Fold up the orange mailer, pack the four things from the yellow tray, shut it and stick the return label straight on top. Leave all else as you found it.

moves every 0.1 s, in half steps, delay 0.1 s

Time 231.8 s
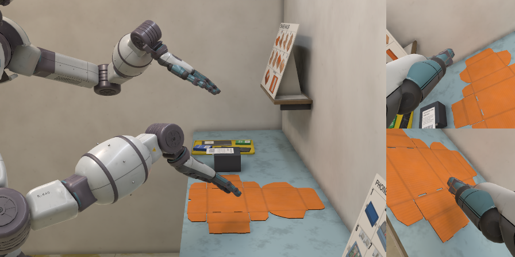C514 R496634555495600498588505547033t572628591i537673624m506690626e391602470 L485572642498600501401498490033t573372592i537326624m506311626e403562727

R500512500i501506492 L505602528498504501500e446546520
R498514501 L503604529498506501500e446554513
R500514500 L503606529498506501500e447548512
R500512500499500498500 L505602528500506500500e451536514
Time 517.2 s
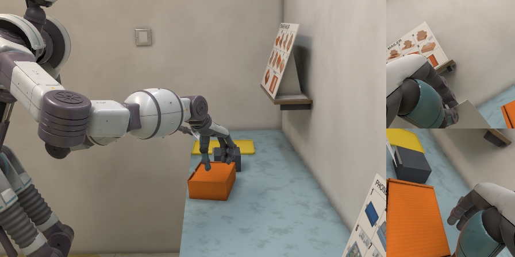C514 R513623621504600505574494567060t522518653i530598655m506598654e417556516 L493611690570571494429570507000t522450652i530434654m506435654e341635747

Rt500510500i500489500m500489500 L539494401499508498500
R497496499499502498500t500509500i500489500m500489500 L539494401500508500500e570504453
Rt500509500i500490500m500489500 L541494400500506500500e580496475
Rt500509500i500494500m500495500 L544496400500506500500e593486498
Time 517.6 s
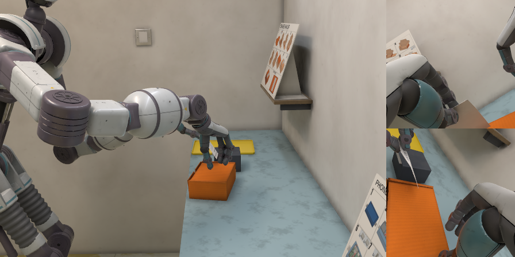C514 R513622621505600504574494566033t522530653i530584655m506584654e417556515 L501610670570571491430571510000t522450652i530434654m506435654e355638734

R500500500t500503500i500495500m500495500 L542496401500508500500e599480508
R499500498499500498500t500503500 L542494401500508500500e601476506
R497498499t500501500m500499500 L536496408498508501500e598472506
Rt500506499i500495499m500499500 L523496441e566478508
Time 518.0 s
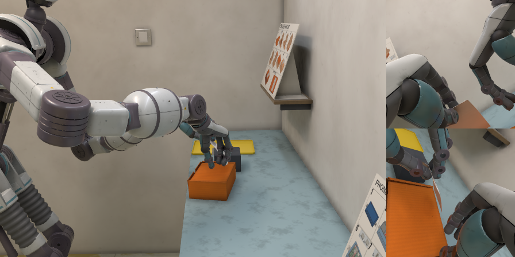C514 R513622621506600503574494566021t522536653i530578655m506578654e417556515 L510610649570571488431571513000t522450652i530434654m506435654e374634732

Rt500502500i500500499 L508500480e528488510
Ri500501500 L500500500
hold
R500500500
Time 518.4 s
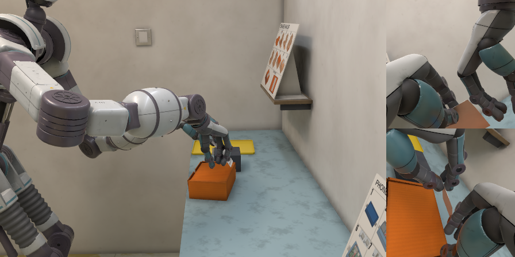C514 R513622621506600503574493566018t522539653i530577654m506577654e417556515 L512609644569571486430571513000t522450652i530434654m506435654e383632733

hold
hold
R501500497
hold
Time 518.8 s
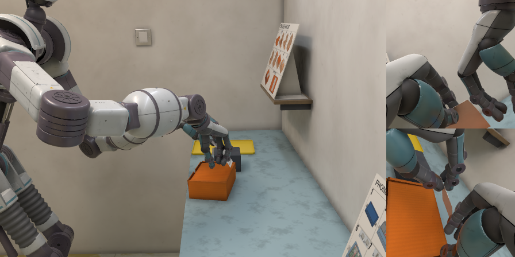C514 R513622621506600504574493566019t522538653i530578655m506577654e416556515 L512609644569571486430571514000t522450652i530434654m506435654e383631733

hold
hold
L488526501
L478550503502500499500
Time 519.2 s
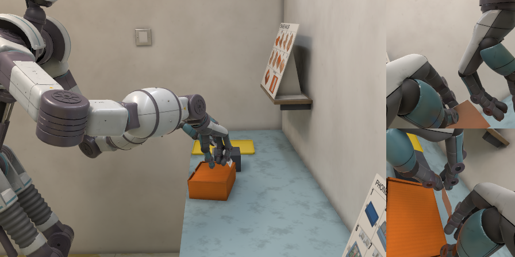C514 R513622620506600504574493566019t522538653i530578655m506577654e416556515 L512609644569571486431571514000t522450652i530434654m506435654e383631733

L467564505
L467558508e446514510
L467556508e449512510
L471552507e452510508
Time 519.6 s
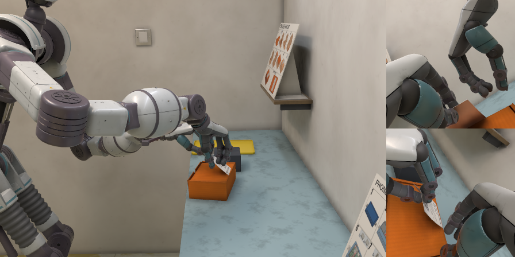C514 R513622620506600504574493566019t522538653i530578655m506577654e416556515 L505621645570571487431571514000t522450652i530434654m506435654e373634734

L475550505
L479542505
L488526503
hold
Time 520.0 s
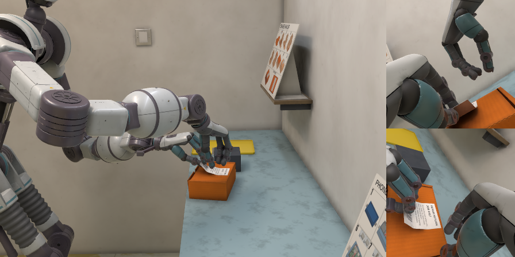C514 R513622620506600504574493566019t522538653i530578655m506577654e416556515 L500631646569571486431571514000t522450652i530434654m506435654e364636735

hold
hold
L500500500
R500502507
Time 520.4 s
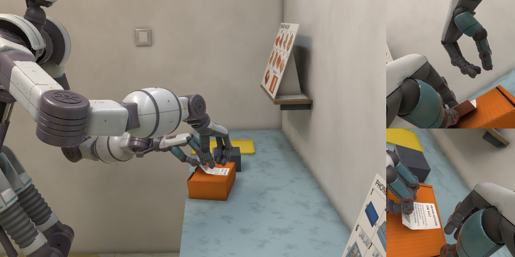C514 R513622620506600504574493566019t522538653i530578655m506577654e416556515 L500631646570571487431571514000t522450652i530434654m506435654e363637735

R503516544500502500500
R505530582
R505542600
R507542592e543538560
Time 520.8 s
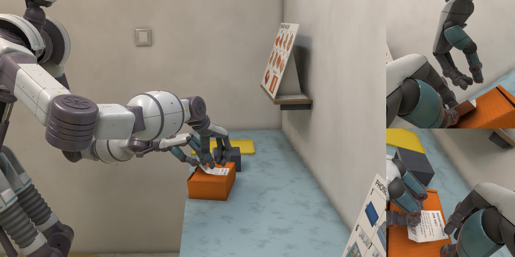C514 R514626631505600504575494566019t522538653i530578655m506577654e420560520 L500631646570571487431571514000t522450652i530434654m506435654e363637735

R504542563
R502540532499502498500
R501528512
hold
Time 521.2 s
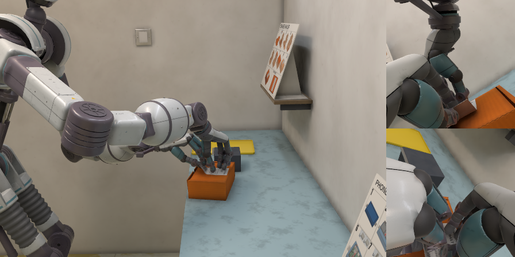C514 R515634642505600503576494565019t522538653i530578655m506577654e427567530 L500632646569571487431571514000t522450653i530434654m506435654e363637735

hold
Rt499501500
R501516497t499502500
R501522497
